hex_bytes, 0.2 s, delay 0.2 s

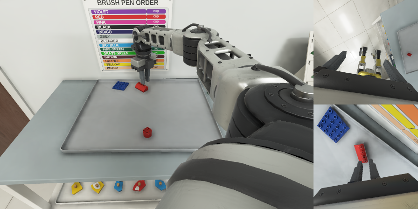R -55 387 629, 0 100 0, 68 0 74, 19. L -360 58 -6, 0 100 0, 60 0 80, 110. Base. Head -53 41. Camera 444, 0 65 76, 100 0 0

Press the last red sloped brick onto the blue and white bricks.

800800800800800800D31800800800800800800000800800800800800
